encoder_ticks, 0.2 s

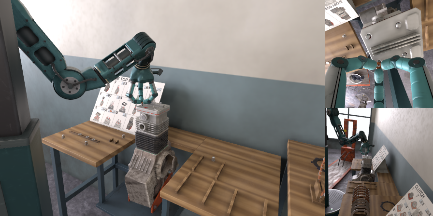R joints 86 26 98 42 -107 122, 180 -432 234, 1 -1 -100, -99 17 -2, 10, tips 0 -14 136, 12 7 136, -11 6 136. Torso joints 762. Base. Camera -592 -230 485, 89 -33 -32, -34 -94 4
3030,2344,3168,2523,828,3437,10,0,-14,136,12,7,136,-11,6,136,762,0,0,2048

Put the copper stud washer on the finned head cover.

3040,2319,3185,2538,856,3413,7,0,-13,136,10,6,134,-9,6,135,762,0,0,2048
